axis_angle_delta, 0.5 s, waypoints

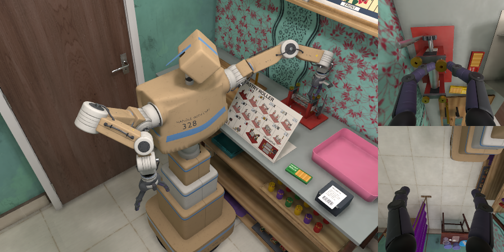R 273 -383 229, 0 0 -100, 0 100 0, 126, tips 0 -74 146, 0 74 147. L 225 739 182, -1 -1 -100, -1 -100 1, 20, tips 0 19 145, 0 -18 146. Base. Camera 961 -687 1345, -58 42 -69, 60 80 -2

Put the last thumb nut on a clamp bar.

right position: 0.0 0.0 0.0; rotation: -0.28 0.96 -0.02 0.1
left position: 0.0 0.0 -0.5; rotation: 0.65 -0.72 -0.23 0.3; gripper: 0.5; thumb: 0.0 -1.2 -0.5; index: 0.0 1.8 -0.7
base: 0.0 0.0 0.0
